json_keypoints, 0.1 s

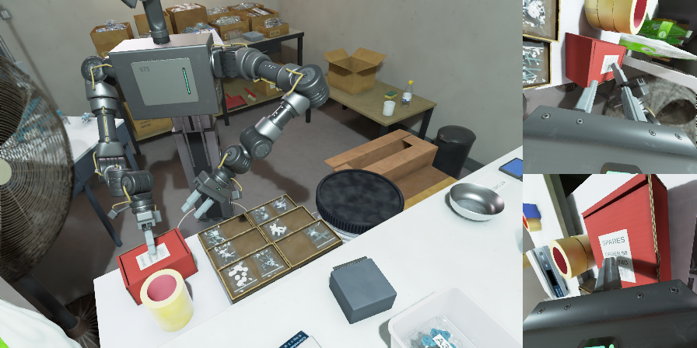R 656 -11 908, 62 14 -77, -67 -41 -62, 0. L 578 116 983, 44 -71 -55, 29 -47 84, 44. Base. Camera 1217 359 1618, -78 -3 -62, 3 100 -8
{"right": {"points": [581.3, -27.7, 1000.3, 662.7, -6.9, 914.1, 649.3, -15.1, 901.7]}, "left": {"points": [525.2, 201.2, 1048.9, 587.1, 100.6, 1010.2, 568.8, 130.5, 956.4]}, "base": [0.0, 0.0, 0.000]}

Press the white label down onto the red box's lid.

{"right": {"points": [581.4, -26.5, 986.3, 662.7, -5.8, 899.9, 649.3, -13.9, 887.6]}, "left": {"points": [518.3, 213.4, 1067.7, 580.2, 112.8, 1029.1, 561.9, 142.7, 975.3]}, "base": [-0.1, 0.0, 0.000]}
